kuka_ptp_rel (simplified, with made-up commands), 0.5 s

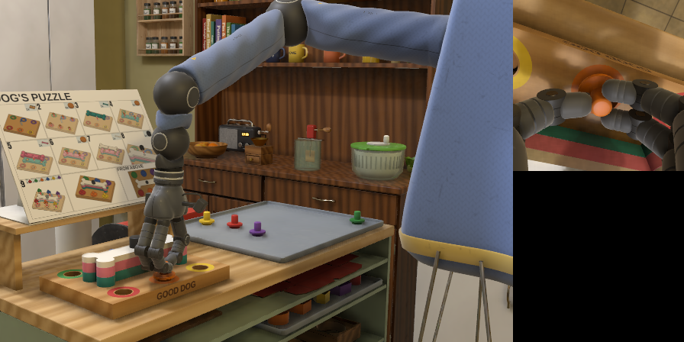R joints 101 1 -113 99 -63 5 86, 651 204 934, 2 6 -100, -22 97 5, 7, tips 0 -17 158, 15 12 160, -15 13 160. Torso joints 766. Base. Camera -244 1116 1338, 58 -80 -15, -81 -59 1

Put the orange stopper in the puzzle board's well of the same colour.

PTP_REL {A1 -0.33, A2 -0.06, A3 -0.18, A4 -0.10, A5 0.14, A6 -0.32, A7 -0.06}
GRIP(0.0)
